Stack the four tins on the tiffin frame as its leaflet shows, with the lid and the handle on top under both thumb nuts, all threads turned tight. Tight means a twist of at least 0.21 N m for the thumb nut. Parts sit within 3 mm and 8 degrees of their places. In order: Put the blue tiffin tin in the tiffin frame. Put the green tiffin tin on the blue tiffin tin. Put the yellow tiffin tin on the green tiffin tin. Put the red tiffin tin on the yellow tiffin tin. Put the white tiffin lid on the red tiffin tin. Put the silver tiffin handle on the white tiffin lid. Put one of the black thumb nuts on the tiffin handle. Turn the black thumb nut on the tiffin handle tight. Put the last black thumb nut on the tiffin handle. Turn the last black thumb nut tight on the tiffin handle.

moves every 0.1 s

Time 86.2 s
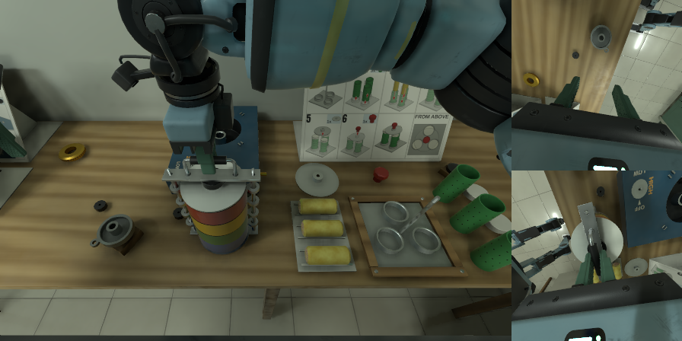C550 R480573312501600499501501600013e556525301 L405569307500600500503500400060e359526247 E500550

hold
hold
hold
hold
hold
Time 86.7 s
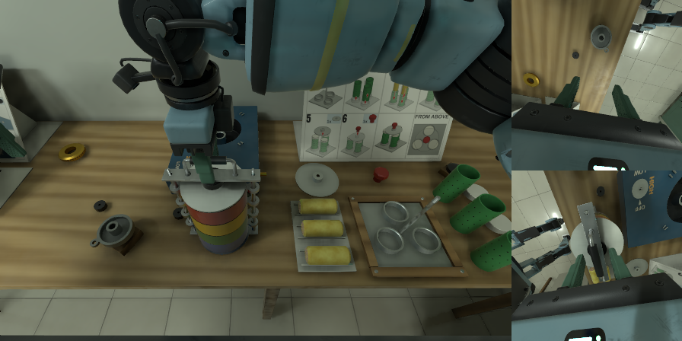C550 R480574312501600499501501600044e556525301 L405569307500600500503500400060e359526247 E500550

R500495500 L507507503500499498486
R501489500500500501500 L515515506501498496500
R505482500500500505500 L526525510501497494500
R510480499500500511503 L536533514501496491500
R521487499500500522500 L543539517501495489500
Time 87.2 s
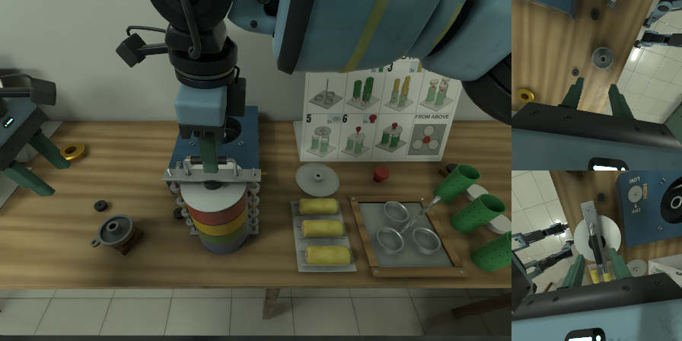C550 R483566312488599499500501600047e562523301 L419582312512599501508500400046e361526252 E500550

R531497500500500532500e582547498 L544541518502495489500
R537509500500500538500e592566486 L544540518502495489500e511510526
R537520500500500538500 L542538517502495489500e512513526
R535528498501500536500 L538537515502495490500
R532533498500500534500 L536537512502496492500
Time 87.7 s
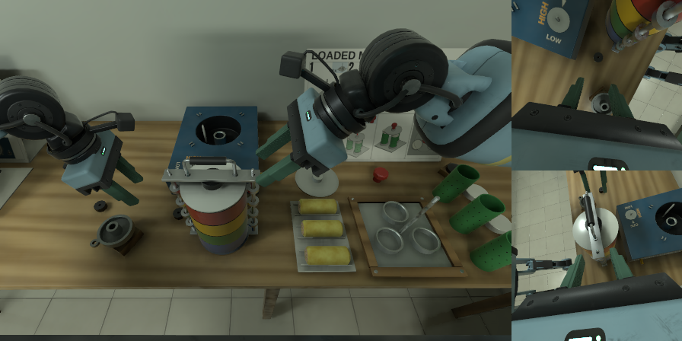C550 R502575312429570500500500600047e608554289 L441603321530595505517499401046e368531266 E500550

R527530498500500527500 L531534509502497495500
R520523499500501518500 L525530505501499497500e515504520
R510513500500500510500 L517523502e515500517
R503505500500500504500 L510515502
L505508501
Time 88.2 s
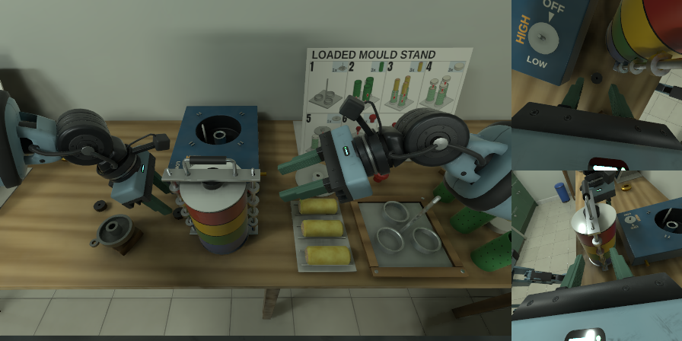C550 R509582312414550501501500600047e622569272 L452615322533594506519499402046e376533276 E500550

hold
hold
R499501500 L500500500
R495503501 L502503500
R489505501500499501500 L503507500500499500500
R483508502 L505513500
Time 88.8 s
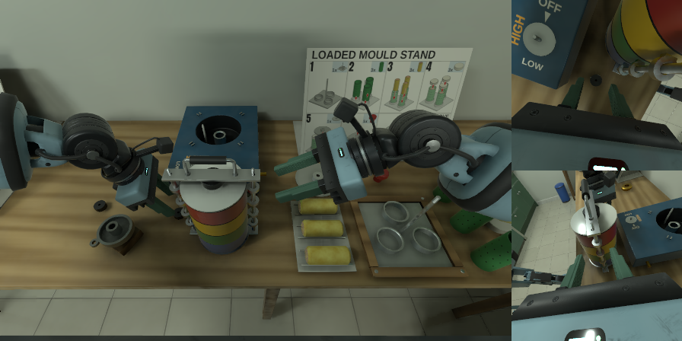C550 R507584312413550500500500600047e620570274 L452617322534594506519499402046e377534278 E500550

R479510502 L506518501501499500500
R479510502 L505522500
R482509501 L502523500
R488507501 L500518500
R493504500 L500511500
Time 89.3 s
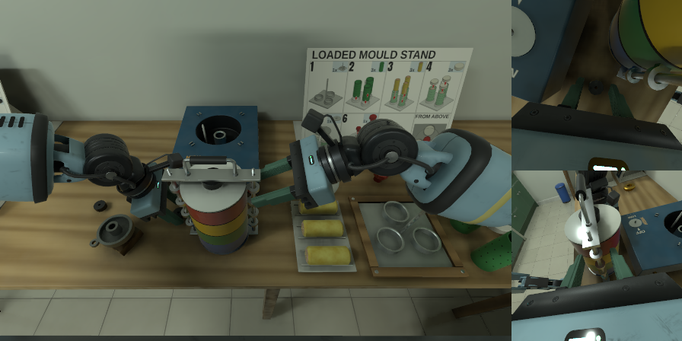C550 R497588313413550500500500600047e613574279 L455628322534594507520500402046e380538281 E500550

R497502500
L500501500
R500500500
hold
R500500500500499500460 L500500500500500500460
R500500500500499500460 L500500500500500500460
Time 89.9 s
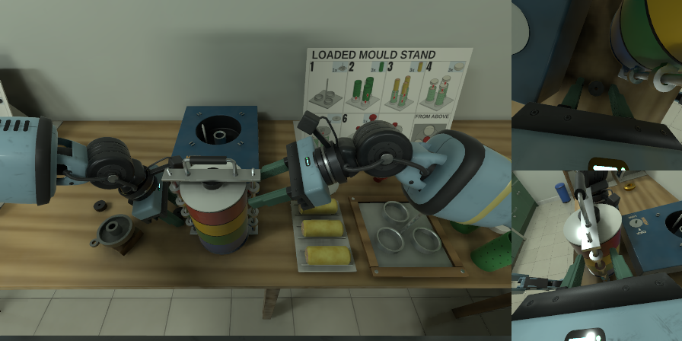C550 R496589313413550500500500600047e613575279 L455629322534594507520500402046e380538282 E500550

R500500500500500500460 L500500500500500500460
hold
hold
L500500500500500500463
hold
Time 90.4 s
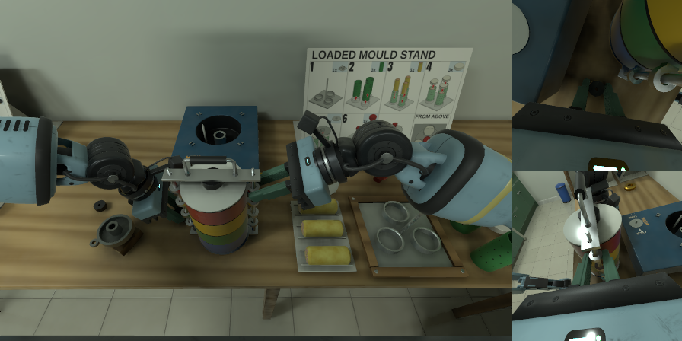C550 R496589313413550500500500600021e613575279 L455629322534594507520500402026e380538282 E500550

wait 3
L497496500
L493490500
L490481499
L489473498e486492485
Re501496501 L491461498500499500500
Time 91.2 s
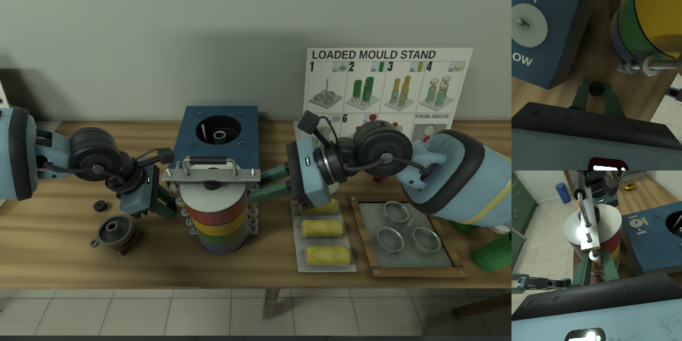C550 R496589313413550500500500600021e613575279 L451621322534594508520501402026e376535277 E500550

L495450496
L501441495499498500500
L505437494499498500500
L507436492500497500500e497476487
L509439489500496500500e498479488
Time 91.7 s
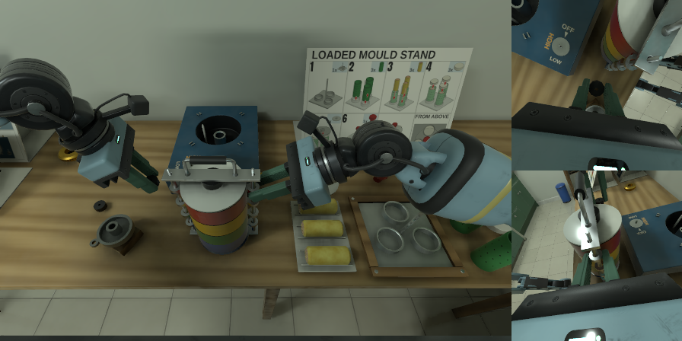C550 R496589313413550500500500600021e613574279 L451590319533594509524501403026e372523269 E500550

L512447484499495500500e501479491
L515456481499494499500
L513471484500495499500
L510486488500496500500
L505495494
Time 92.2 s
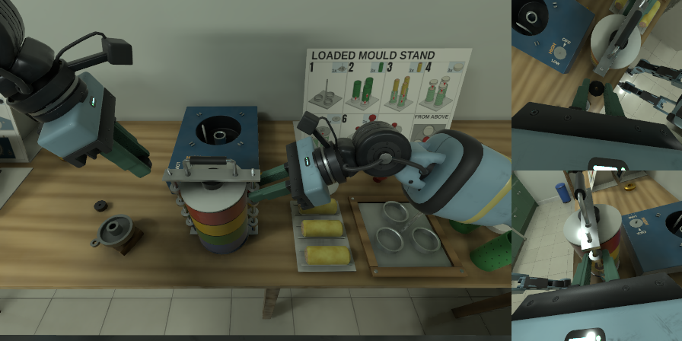C550 R496589313413550500500500600021e613574280 L457570311533594511533500406026e373514265 E500550

hold
L500500500
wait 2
L503500501
L507501502
L511502504500499500500
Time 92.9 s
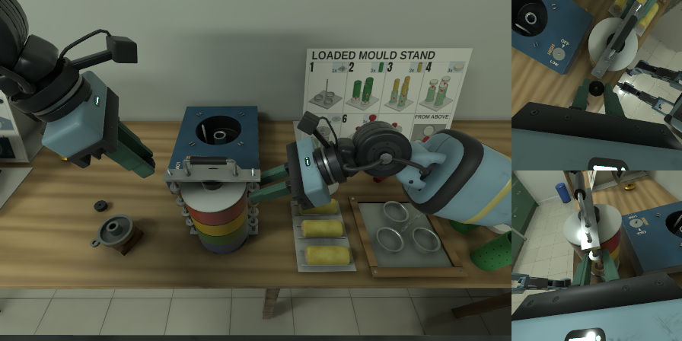C550 R496589313413550500500500600021e613574280 L459570311533594511533500406026e374513266 E500550

L515502505
L514502505500499500500
L511503504500499500500
L506503502
L502503501
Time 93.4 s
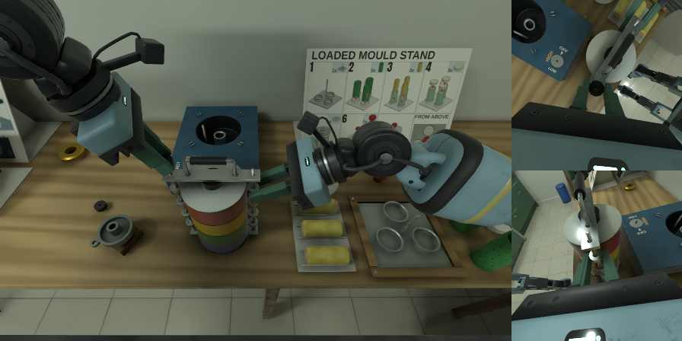C550 R496589313413550500500500600021e613574279 L465571313532594512535500406026e379510271 E500550

L500504500
L500506500
L500508500
L500509500
L500507500
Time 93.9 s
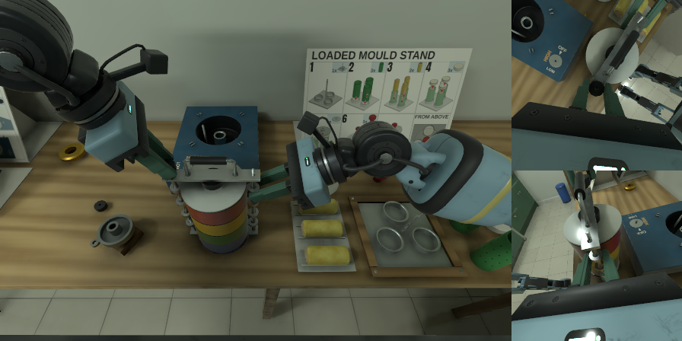C550 R496589313413550500500500600021e613574280 L465575313532594512535500406026e379511272 E500550

L500504500
Le499504501
hold
hold
hold
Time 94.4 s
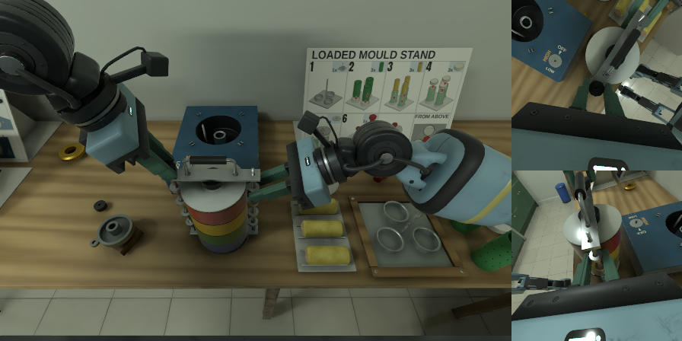C550 R496589313413550500500500600021e613574280 L465575313532594512535500406026e379512272 E500550

L500502500500513500500
L500502499500526500500
L500502499500531500500
L500503498499531500500e504511510
L500503498499531500500
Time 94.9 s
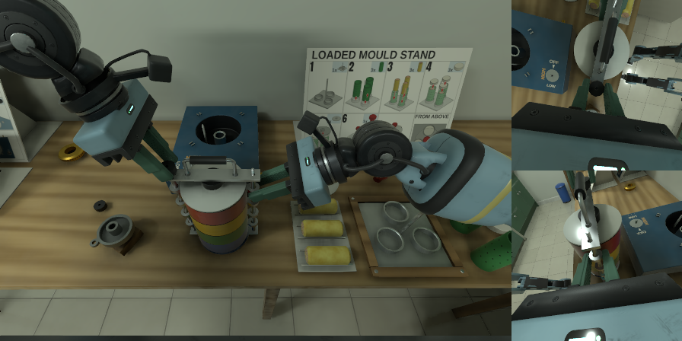C550 R496589313413550500500500600021e613574280 L465575312535594500500500400026e380516274 E500550

L500502498499529501500
L500502498499519501500e505506508
L500502499499507500510
L500502499499501500508
hold
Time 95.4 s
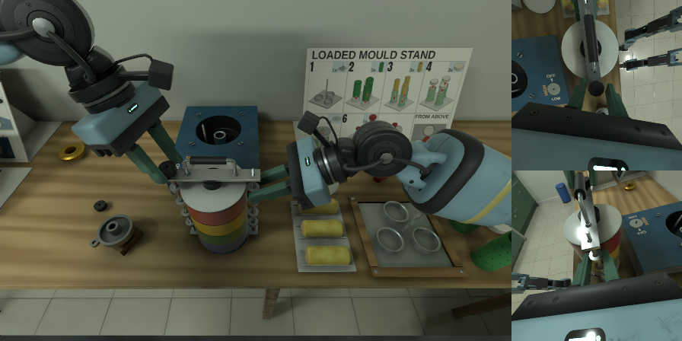C550 R496589313413550500500500600021e613574279 L465576312533594489467500406035e382518278 E500550

hold
L500500500
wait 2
L499495500
L497490501500499500500
L496484502500493499500
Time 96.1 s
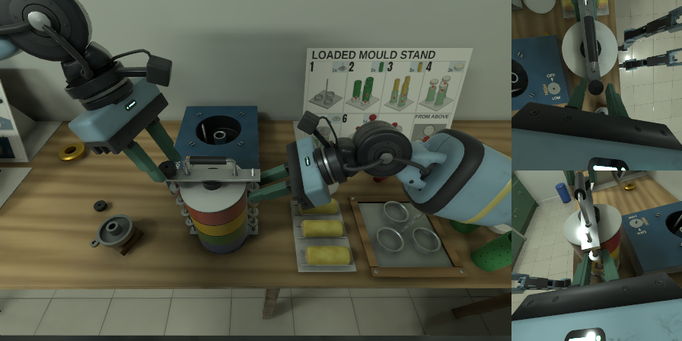C550 R496589313413550500500500600021e613574279 L465574312533594489467500406034e381517277 E500550

L497481502500485498500
L499482503499472497500e491491486
L501486504498460496500e490491484
L502490503498455496500e493484482
L501492503497454496500
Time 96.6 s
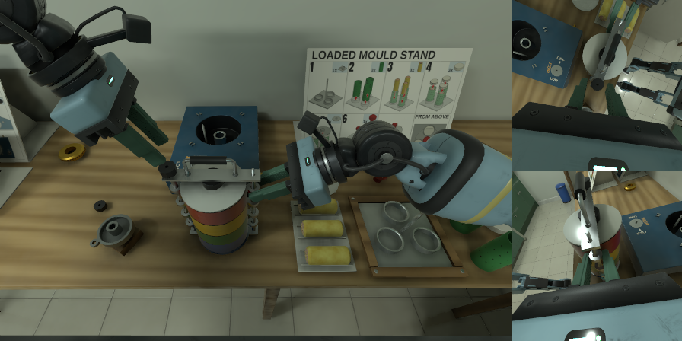C550 R496589313413550500500500600021e613574279 L464565314539592507524497403034e377511269 E500550

L501493503496454496500
L500495503495453496500
L500497503495453496500e509478493
L499498502494454496500
L499499501492453496500
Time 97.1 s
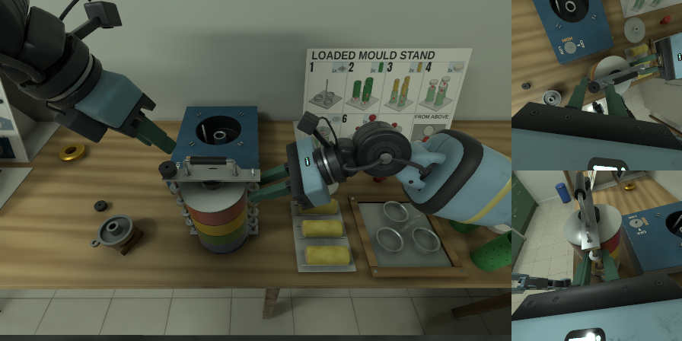C550 R496589313413550500500500600021e613574280 L464564315529591528588485456034e381500264 E500550

L498500500491450497500e524474499
L498501499490448497500e525479504
L499502499489448496500e519495514
L499503498488448496500e511513524
L499505497486448497500e509521528
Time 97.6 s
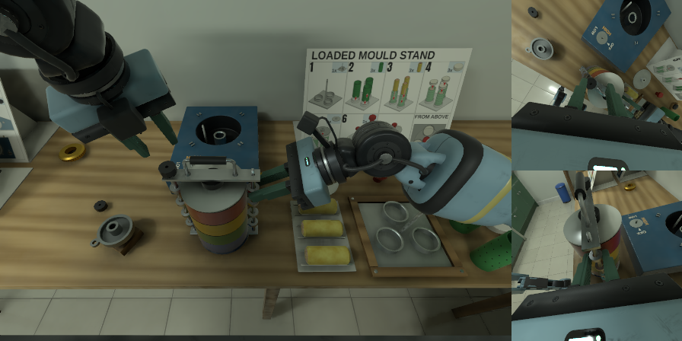C550 R496589313413550500500500600021e613574280 L464564314507596525585480550034e391494269 E500550

L500505496485449497500e510518524
L501506495486454497500e510512518
L501507496488461498500e509506512
L501507497491474499500
L501506498495485499500
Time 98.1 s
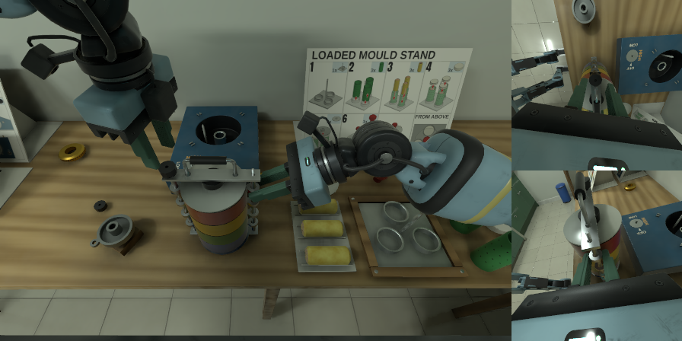C550 R496589313413550499499500600021e613574279 L464567312499600502525498597034e396500278 E500550

hold
L500501500499499500500
hold
L500501500500500500500
L500500500
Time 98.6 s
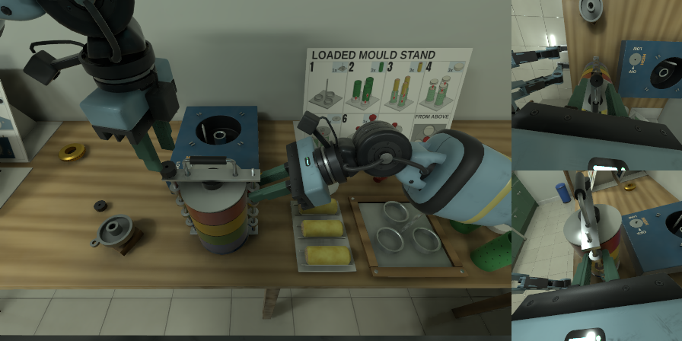C550 R496589313413550500500500600021e613574279 L464568312500600500519500598034e396500278 E500550

L500503500500496500500
L501516500500483500500e500508506
L502525500501473500500e500514510
L501519500501480500500e499511507
L501507500500493500465
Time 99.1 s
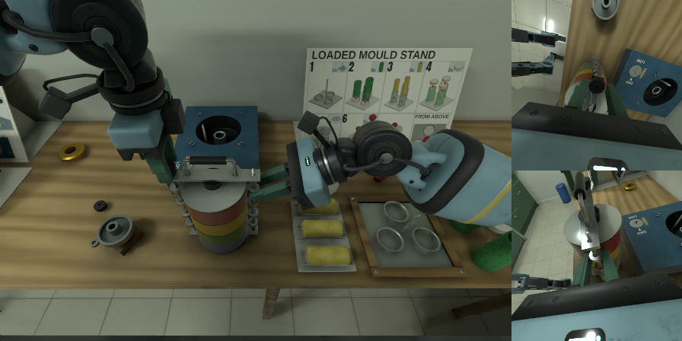C550 R496589313413550499499500600021e613574279 L465576312499600500491499600034e396503281 E500550

hold
hold
hold
L500500500500506500500
L500500500500527500500
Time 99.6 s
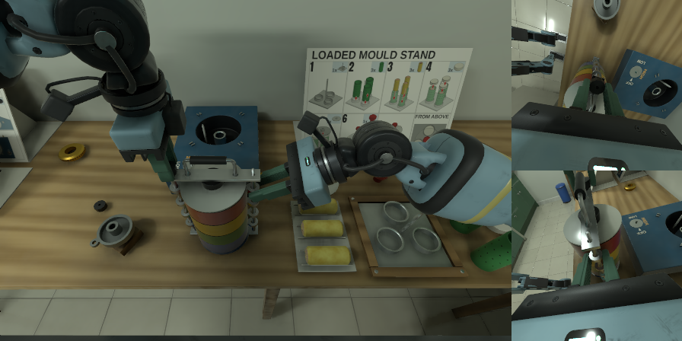C550 R496589313413550500500500600021e613574279 L465576312500600500494500600025e396504281 E500550

L500500500499549500500e495511504
L500500500499558500500
L500500500499559500500e495515505
L500500501498559501500
L501500501498559501500e498512505
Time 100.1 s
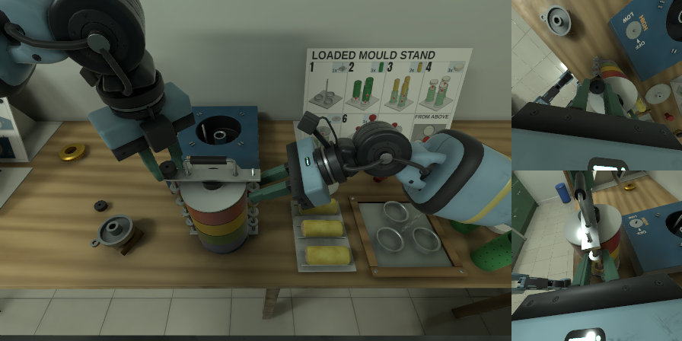C550 R496589313413550500500500600021e613574280 L465576312501600501582499558025e393510283 E500550

L501500501498559501500
L501500500498559501500e499512505
L502500500499559501500
L502500500499559501500e500511505
L503500500499560501500
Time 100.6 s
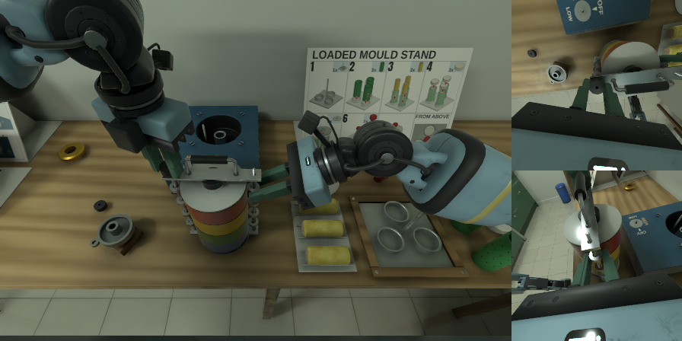C550 R496589313413550500500500600021e613574279 L464576312501600501588500453025e392516285 E500550

L503501500498560501500e501510505
L503501500498559501500
L503501499498559500500e501512505
L504501499499560500500
L504501499498560500500e501509504
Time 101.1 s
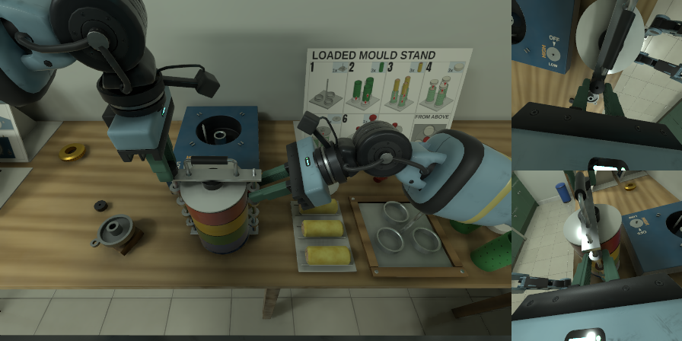C550 R496589313413550499499500600021e613574279 L464576312500600500496500400025e392521287 E500550

L504501499498560500500e501510504
L504501499498559500500e502509504
L503501499497559500500e500509503
L503501499497560500500e503508504
L503501499498560501500e502509504
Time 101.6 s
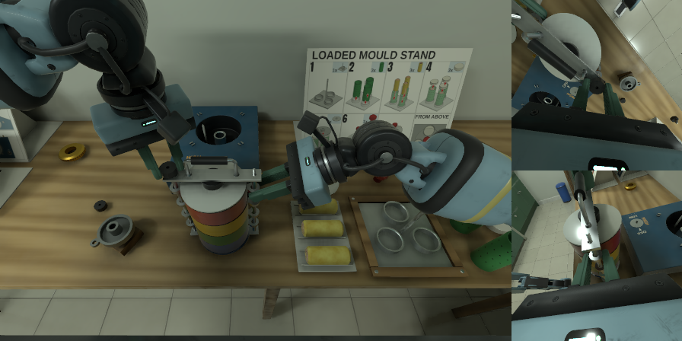C550 R496589313413550499499500600021e613574280 L464576312500600501409500459025e391525288 E500550

L503500499498559501500
L502500499498559501500e503506504
L502500499498554501500
L502500499498532501500e503505503
L502500499499511501510
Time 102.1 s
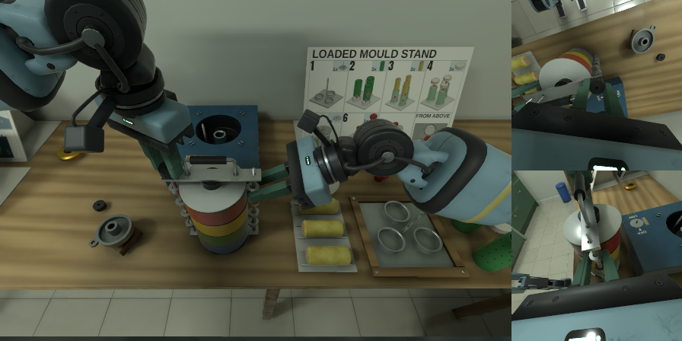C550 R496588312413550499499500600021e613573280 L464575312501600500413500550025e391528288 E500550

L502500499500502501508
hold
hold
L499497500
L499484500e500488497
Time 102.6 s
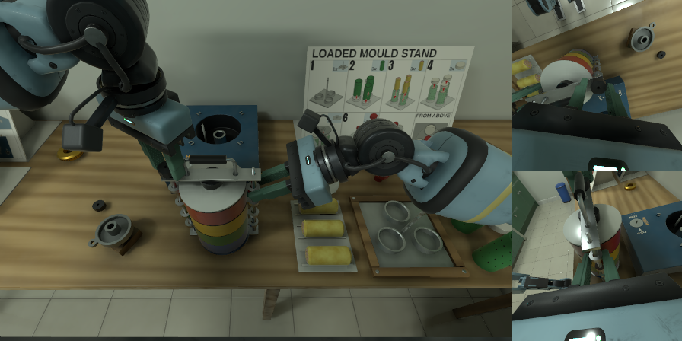C550 R496588312413550499499500600021e613573279 L465574312500600500414500551033e392527288 E500550

L500474500500494500500e501482496
L501482500500474500500e503483497
R500500500 L500495500500455500500e502490498
L500499501501446500500e501492498
L500501500501444500500
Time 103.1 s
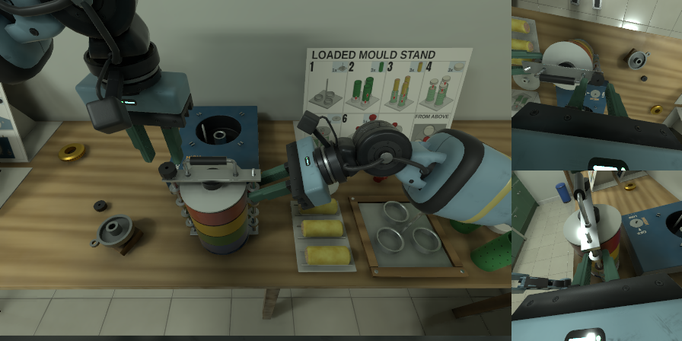C550 R496589313413550499499500600021e613574279 L465568312499600500400499497033e393521287 E500550

L500500500501444499500e499491496
L500500500502445499500
L499500500501445500500e500492497
L500499500501444500500
L500500500501444500500e500490496
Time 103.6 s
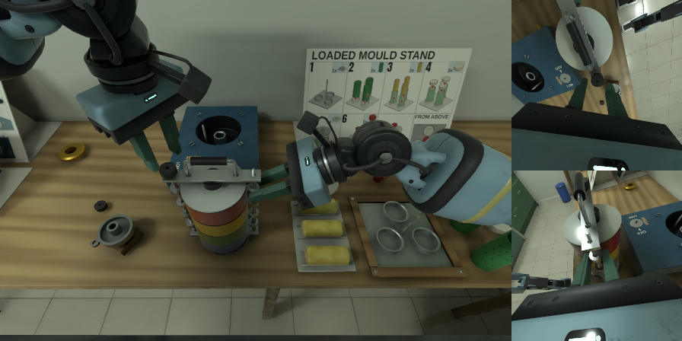C550 R496589313413550499499500600021e613574280 L465569312500600499453499412033e393516285 E500550

L500500500501444499500
L500500500501444499500e500492496
L500499500501445500500
L500500500501445500500e503491497
L500499500502444500500
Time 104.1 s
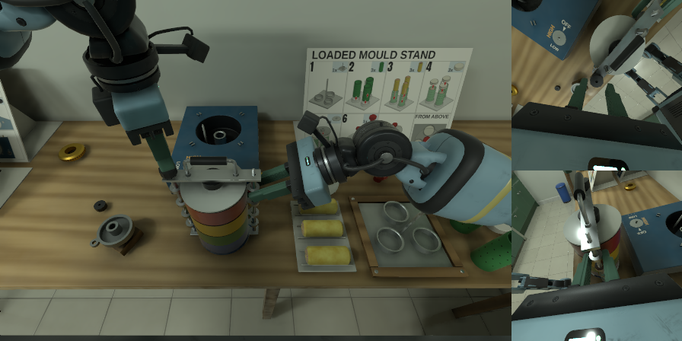C550 R496589313413550499499500600021e613574280 L465568312500600500553500415033e393510283 E500550

L499500500501444500500e501490495
L499500500501444499500
L500500500501444500500e503488495
L500499500501445500500
L500500501501445500500e504488495
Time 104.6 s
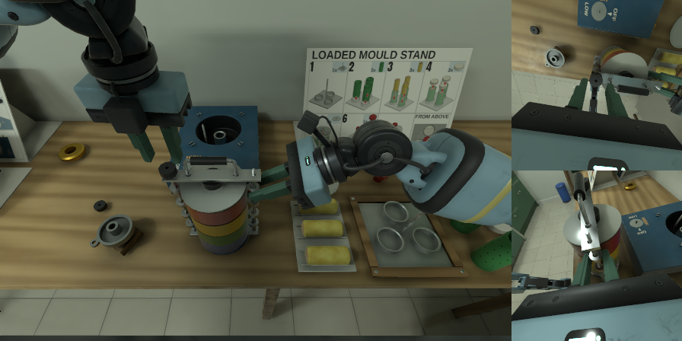C550 R496589313413550499499500600021e613574280 L465568312500600500600500493033e395504280 E500550

L500500500501444500500
L500500500501444499500e503491496
L500500500501445500500e500497498
L499500500501445500500e499501500
L500500500501450500500e500500500
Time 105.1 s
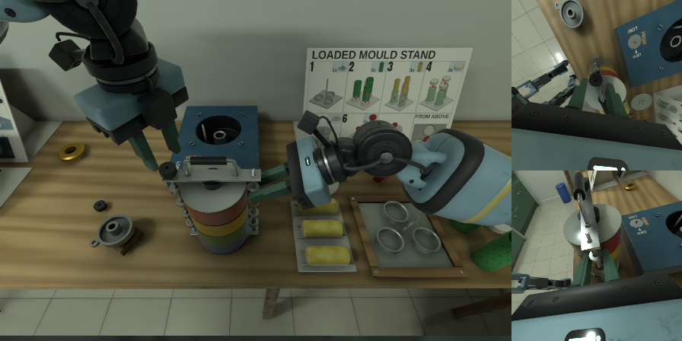C550 R496589313413550499499500600021e613574279 L465568312500600500547500588033e396500279 E500550

L500499500501470500500
L500500500500490500500
hold
L500500500500500500500
hold
hold
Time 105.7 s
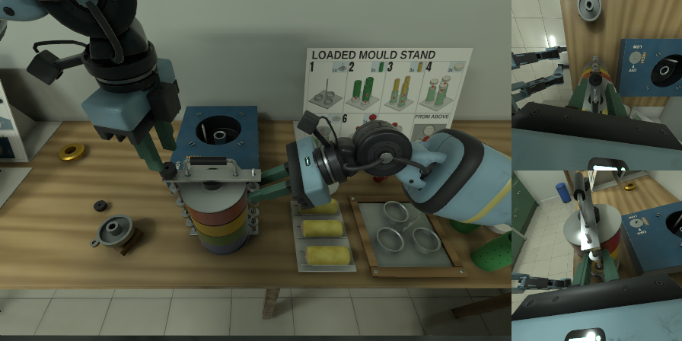C550 R496589313413550499499500600021e613574280 L465568312500600501522500598033e396500278 E500550

L500515499e498508505
L501526498e498513508
L500520499
L500507499500500500466
L500501500
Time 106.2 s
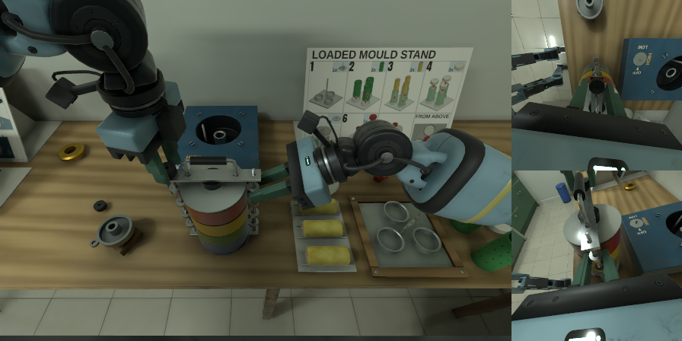C550 R496589313413550499499500600021e613574279 L465576311500600500522500598026e396503281 E500550

hold
hold
L500500500500504500500
L500500500500525500500
L500501500499547500500e496512505
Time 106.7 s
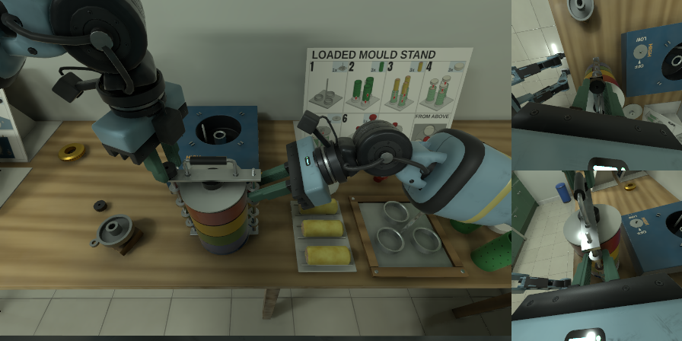C550 R496589313413550499499500600021e613574280 L465576311500600501537500593025e396503281 E500550

L500501500499557500500
L501501500498559501500e495515506
L501501500498559501500
L501501501498559501500e496513505
L502501501498559500500
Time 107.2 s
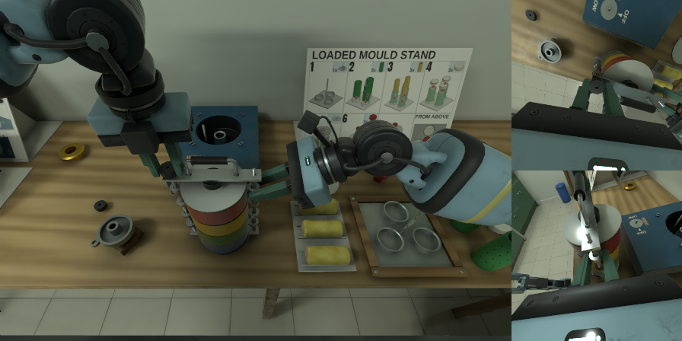C550 R496589313413550500500500600021e613574280 L465576312500600501600500499025e393511283 E500550

L502501500498559501500e499511505
L502501500499560501500
L503501500499560500500e499513505
L503501500499559500500
L503501499498559500500e501511505
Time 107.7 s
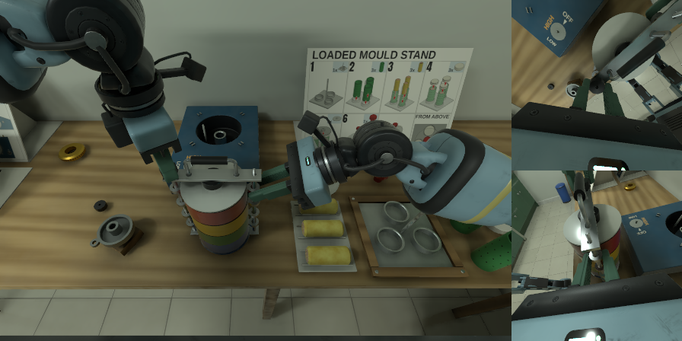C550 R496589313413550500500500600021e613574279 L464576312500600500544500410025e392516285 E500550

L504501499498560500500
L504501499498560500500e501511505
L504501499498560500500e501512505
L504501499498559500500e500511504
L504501499497559500500e502508504
